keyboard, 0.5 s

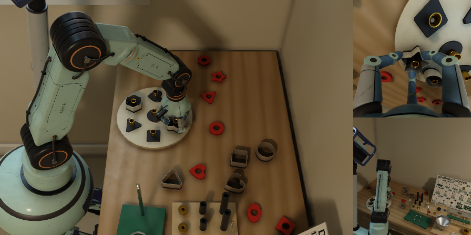R -3 1147 827, 1 100 1, -30 0 95, 45, tips 0 -31 146, 27 15 145, -26 15 145. Base. Camera 1987, 0 80 60, 100 0 0

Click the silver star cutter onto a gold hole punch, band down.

> d20 r29 s6 z7 thumb 0 -16 3 index 18 10 6 middle -18 10 6
